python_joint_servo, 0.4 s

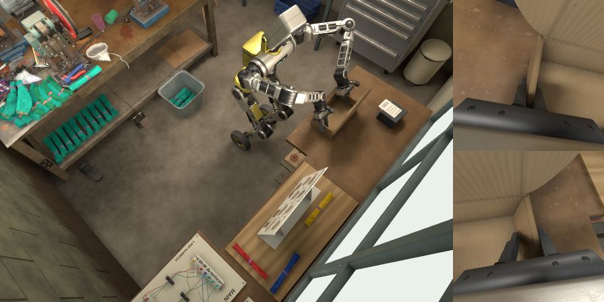R joints 111 2 -129 95 -109 65 -84, 519 -37 44, 58 -20 -79, 0 -97 24, 39. L joints 99 52 -117 113 -129 57 -102, 511 225 28, 56 1 -83, 2 -100 0, 9. Torso joints 329. Base. Camera 792 -1040 1697, -33 27 -91, 71 70 -5
right.servo_j([1.944, 0.040, -2.258, 1.665, -1.905, 1.128, -1.469])
right.gripper.move(0.039)
left.servo_j([1.727, 0.915, -2.047, 1.979, -2.244, 0.994, -1.785])
left.gripper.move(0.009)
torso.move(0.329)
base.move(0.000, 0.000, 0.000)

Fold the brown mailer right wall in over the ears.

right.servo_j([1.911, 0.168, -2.228, 1.738, -2.008, 1.054, -1.412])
right.gripper.move(0.018)
left.servo_j([1.713, 0.915, -2.052, 1.984, -2.283, 0.984, -1.765])
left.gripper.move(0.000)
